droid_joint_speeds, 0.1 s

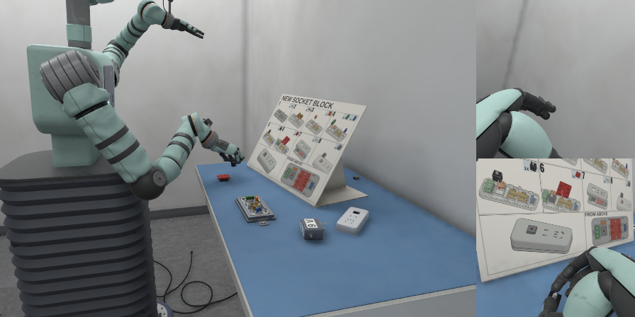R joints 31 7 -44 105 20 -111 138, 476 10 40, 34 42 -84, 77 -64 -1, 3, tips 14 26 91, 15 49 92, 6 36 58. L joints 4 104 49 130 -143 105 -72, 404 356 498, 84 -33 -42, -34 -94 7, 81, tips 13 10 103, 18 -89 104, 3 -89 105. Torso joints 286. Base. Camera 248 -1066 373, 21 94 -28, 98 -22 -1

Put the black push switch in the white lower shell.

[-0.06, -0.31, 0.31, 0.18, -0.03, -0.59, 0.04, 1.00, 0.000, 0.000, 0.000, 0.000, 0.000, 0.000, 0.000, 0.000, 0.000, 0.00, 0.00, 0.00, 0.00, 0.00, 0.00, 0.00, 0.00, 0.000, 0.000, 0.000, 0.000, 0.000, 0.000, 0.000, 0.000, 0.000, 0.000, 0.000, 0.000, 0.00]
